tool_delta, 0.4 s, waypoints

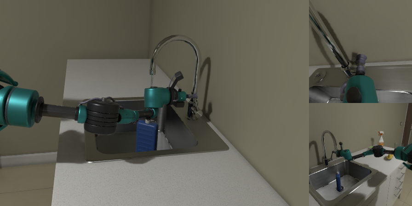R 187 400 1053, 92 10 39, 39 1 -92, 40. Camera 1444, 2 38 92, 100 -6 0

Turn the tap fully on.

R481494479501499499500
